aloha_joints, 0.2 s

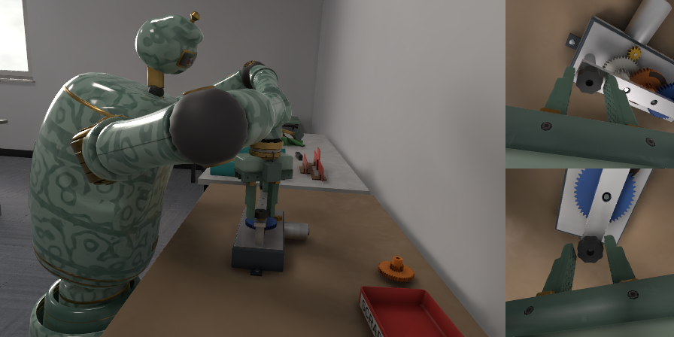R joints 134 50 -97 130 -106 107 109, 431 -186 122, -1 0 -100, 90 43 -1, 36. L joints 142 15 -106 111 -88 87 -110, 449 16 123, 0 0 -100, 14 -99 0, 36. Torso joints 130. Base. Camera 392 -892 383, 2 97 -23, 100 -1 5
[2.481, 0.259, -1.859, 1.935, -1.542, 1.526, -1.924, 0.33, 2.330, 0.881, -1.701, 2.275, -1.847, 1.876, 1.905, 0.32, 0.130, 0.000, 0.000, 0.000]

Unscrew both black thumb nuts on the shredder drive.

[2.473, 0.261, -1.852, 1.935, -1.551, 1.533, -2.356, 0.33, 2.292, 0.885, -1.660, 2.278, -1.873, 1.908, 2.330, 0.32, 0.130, 0.000, 0.000, 0.000]
